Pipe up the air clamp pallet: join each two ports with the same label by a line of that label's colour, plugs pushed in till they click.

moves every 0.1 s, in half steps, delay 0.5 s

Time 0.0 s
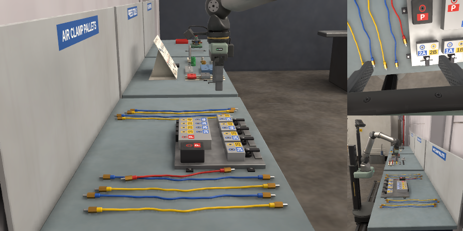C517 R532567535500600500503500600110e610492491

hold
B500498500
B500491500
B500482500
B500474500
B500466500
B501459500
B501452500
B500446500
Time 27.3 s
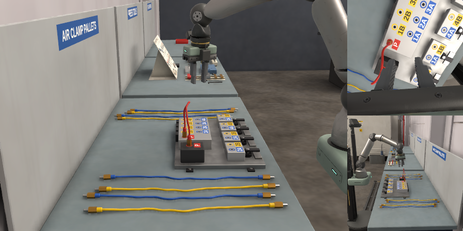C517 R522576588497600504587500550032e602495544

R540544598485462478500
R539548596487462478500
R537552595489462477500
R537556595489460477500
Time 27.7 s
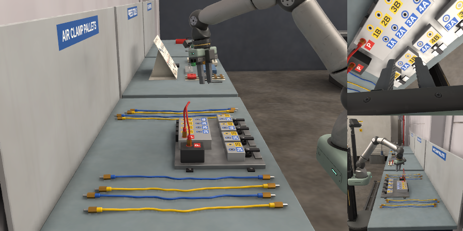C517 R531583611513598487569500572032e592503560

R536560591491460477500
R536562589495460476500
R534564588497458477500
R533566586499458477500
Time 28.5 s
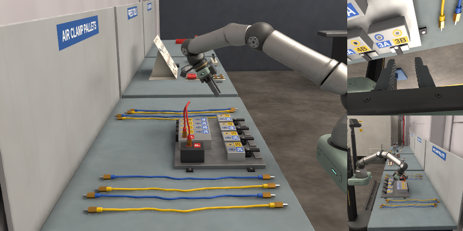C517 R547606653554584491517500599032e576537592

R506514518
R501504504502498499500
hold
hold
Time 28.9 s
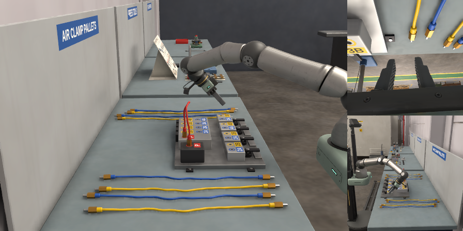C517 R554620670567574508488501599032e573554599

hold
R498522501500498502500
R498544501
R498550501
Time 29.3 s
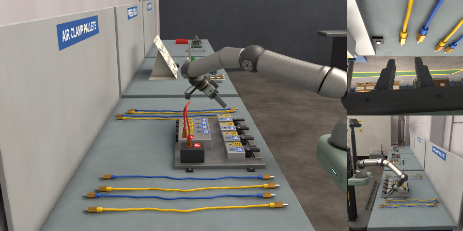C517 R556623674568572513482500598032e572558600

R498546501
R500540502
R500532500
R498518500
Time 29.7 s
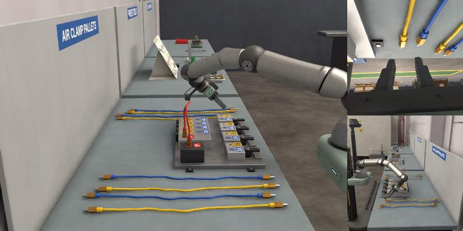C517 R555626674568572513481500598032e572558600

hold
hold
R500500500500500500468
R500500500
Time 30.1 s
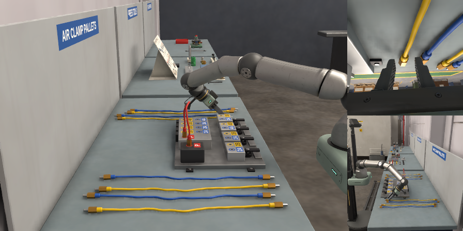C517 R555636674568572513481500598032e572565601

hold
hold
hold
hold
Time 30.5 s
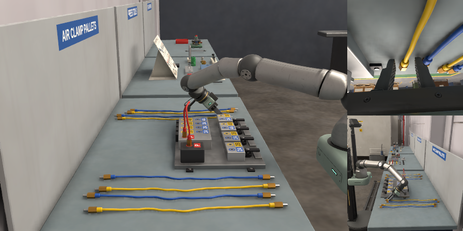C517 R555637674568572513481500598032e571566602

R500474500500500502500
R502448499499500506500
R508428492494504525500e519396482
R512422482491506545500
R523414473490506557500
R530414462489506561500
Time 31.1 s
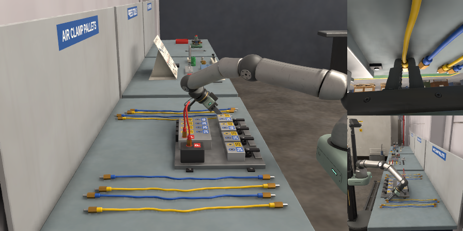C517 R555637674568572513481500598010e571566602

R536418451490502559500
R538422445490500557500
R533430438490498559500
R526444434489496563500
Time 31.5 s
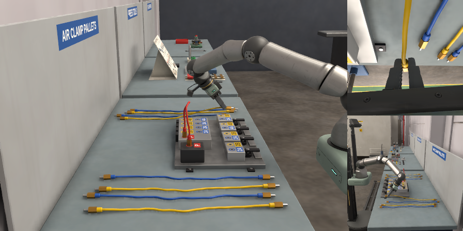C517 R556623673553584509483500599010e576545598

R504468439486494565500
R479494452486496565500
R450524467487500563500
R435542480489502561500
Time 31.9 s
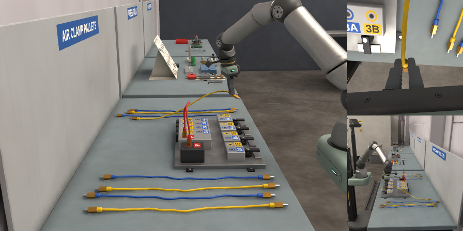C517 R564605662510599502485500599010e600510590

R436554493491504553500
R447556498493504539500
R464552497494502525500
R480544499497500514500
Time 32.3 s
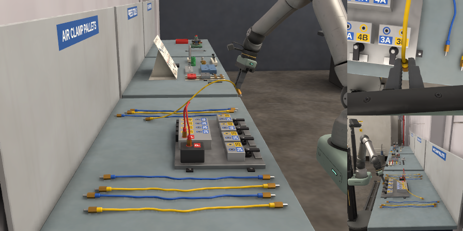C517 R565597650463592493482500598010e622497584

R492524500499500506500
hold
hold
hold
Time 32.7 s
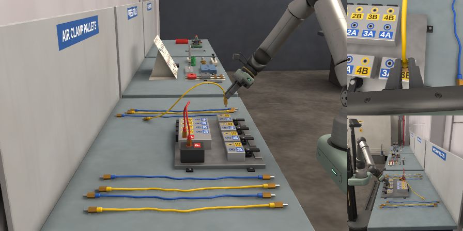C517 R552607647430571489485500599010e627503597

hold
R500506500
R500510502
R500512502500500502500
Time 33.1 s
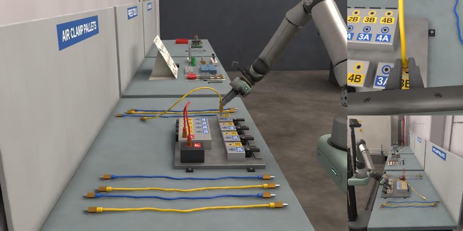C517 R549613647426566489485500599010e627508603

R500512502
R502512500
R500512500
R500516500
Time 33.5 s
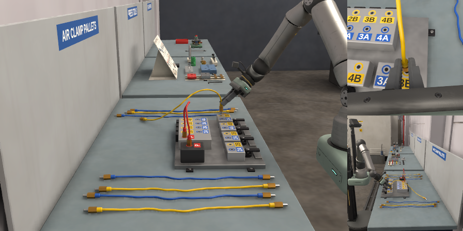C517 R549614647426566489485500599010e627508603

R500520500500500498500
R502522500
R502522500
R502528500
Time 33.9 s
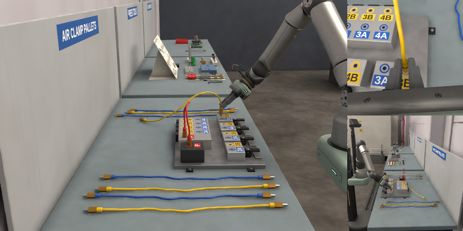C517 R549616647425566488485500599010e627509605

R502532500
R502536500
R501536502
R498528501
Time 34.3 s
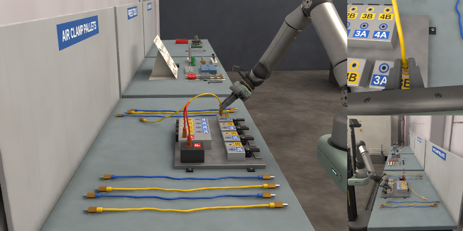C517 R549618647425565488485500599010e628511607

hold
hold
R494528501
R494532501
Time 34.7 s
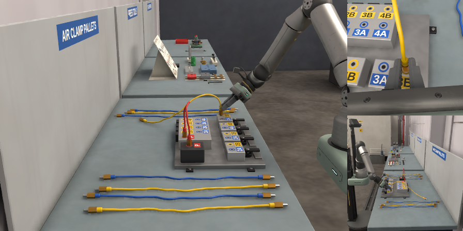C517 R549620647424564488484500599011e628512608

hold
hold
R494534501
R494538501
Re480512506
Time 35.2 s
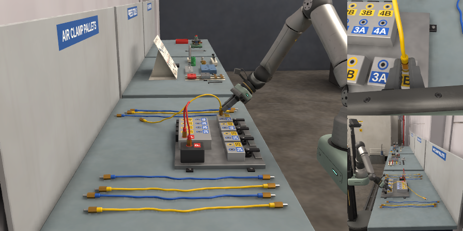C517 R550620647424564488484500599011e628512609

hold
hold
R494540501
R494544501
hold
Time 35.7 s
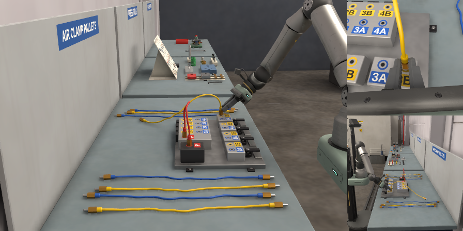C517 R550620647423563488484500599011e628513609

hold
hold
R498500500500500500500
hold
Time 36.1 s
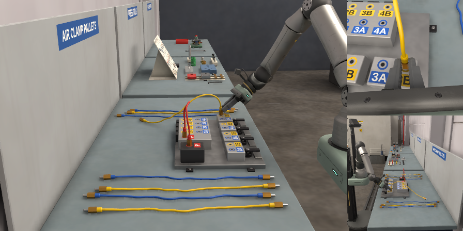C517 R550620647423563488484499599011e628513609

R496502501
hold
hold
hold
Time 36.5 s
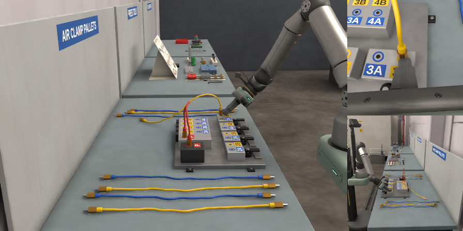C517 R552625648426566489485500599000e627514610

R496498499
R496496499
hold
R497498497
hold
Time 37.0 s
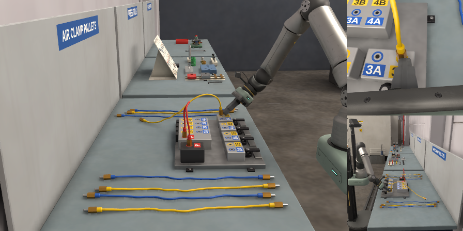C517 R552625648426566489486500599000e627514610

hold
R497502497
R497502497500500500532
hold
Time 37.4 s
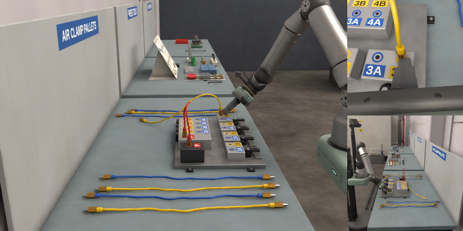C517 R552624649426566489486500599000e627513609

hold
hold
R502498500
R518482502
R534462506500498500500
